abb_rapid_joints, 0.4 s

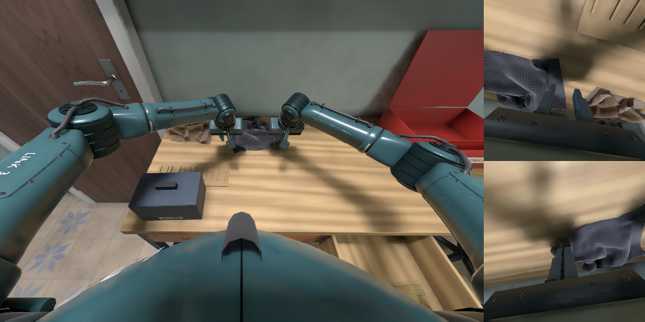R joints 67 27 -74 76 51 -73 48, 623 -149 847, 42 1 -91, -1 100 1, 3. L joints 82 13 -99 65 64 -63 62, 630 54 841, 43 0 -90, 0 100 0, 34. Torso joints 371. Base. Head 0 49. Camera 107 0 1296, 66 0 -75, 0 -100 0
T_ROB_R: MoveAbsJ [67.1,27.4,-73.5,76.4,51.0,-72.9,48.3], vmax, fine, tool0;
T_ROB_R: g_MoveTo 2.5;
T_ROB_L: MoveAbsJ [81.7,12.5,-99.2,65.3,64.4,-63.2,61.9], vmax, fine, tool0;
T_ROB_L: g_MoveTo 33.6;
Set_torso [371.4];
Set_base [0.0,0.0,0.0];
Set_head [-0.1,48.8];

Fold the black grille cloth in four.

T_ROB_R: MoveAbsJ [67.0,27.7,-73.5,76.7,51.0,-72.9,48.2], vmax, fine, tool0;
T_ROB_R: g_MoveTo 0.0;
T_ROB_L: MoveAbsJ [81.7,12.5,-99.2,65.2,64.4,-63.2,61.8], vmax, fine, tool0;
